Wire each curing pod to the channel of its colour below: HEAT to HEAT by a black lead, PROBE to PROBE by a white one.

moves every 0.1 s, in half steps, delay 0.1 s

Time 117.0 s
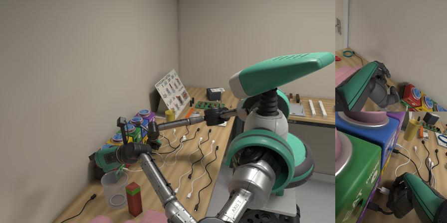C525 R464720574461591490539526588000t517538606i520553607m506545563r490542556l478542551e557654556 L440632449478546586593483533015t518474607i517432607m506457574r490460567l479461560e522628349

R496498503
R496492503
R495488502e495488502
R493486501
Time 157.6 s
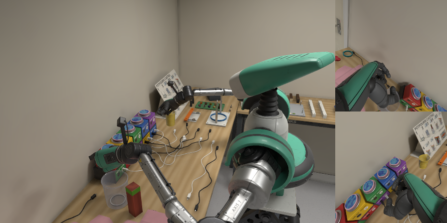C525 R482658577429561464476527593016t517525607i517569608m507544574r490540566l479539560e604633583 L440632449478546586593483533015t518474607i517432607m506457574r490460567l479461560e522628349

R504418457502474526500
R503422459502476523500
R502432465501482516500
R501446471501488512500
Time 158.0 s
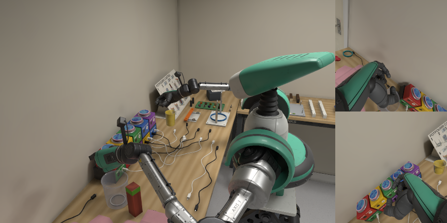C525 R482640567427549452456520587016t517525607i517569608m507544574r490540566l479539560e610628584 L440632449478546586593483533015t518474607i517432607m506457574r490460567l479461560e522628349

R501462480
R500476487
R501488494
R501496498
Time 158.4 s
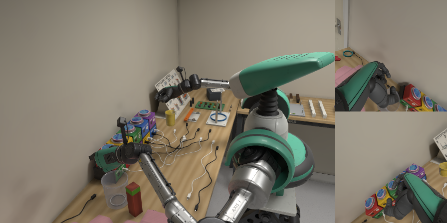C525 R482633563427547450452518586016t517525607i517569608m507544574r490540566l479539560e610627584 L440632449478546586593483533015t518474607i517432607m506457574r490460567l479461560e522628349

hold
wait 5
B500499497
B500497487
B500494472
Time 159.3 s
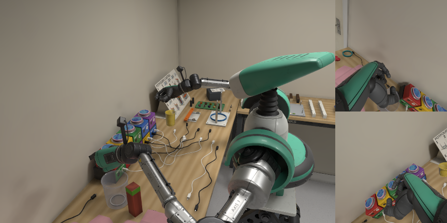C525 R483633564427547450453518586016t517525607i517569608m507544574r490540566l479539560e611627584 L440632450479546586593483532015t518474607i517432607m506457574r490460567l479461560e522628349

B500492458
B501489446
B501487437
R501500503 B500486431
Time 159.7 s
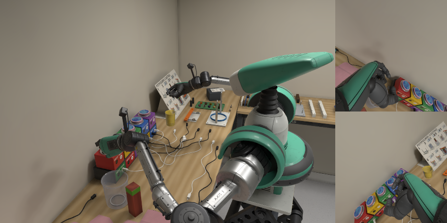C525 R500633581421547461465518592016t517525607i517569608m507544574r490540566l479539560e626627584 L442632474491546588597483519015t518474607i517432607m506457574r490460567l479461560e511628361

B499485427
B500485426
B500485429
B500487435
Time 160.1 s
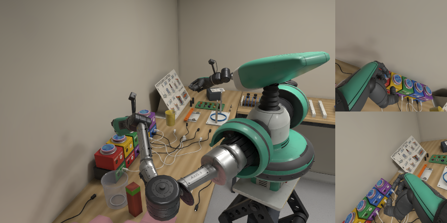C525 R532633603414547478485518597016t517525607i517569608m507544574r490540566l479539560e655627579 L452632512510546588598483498015t518474607i517432607m506457574r490460567l479461560e494628386

B500489444
B500491455
B500493468
B501496483
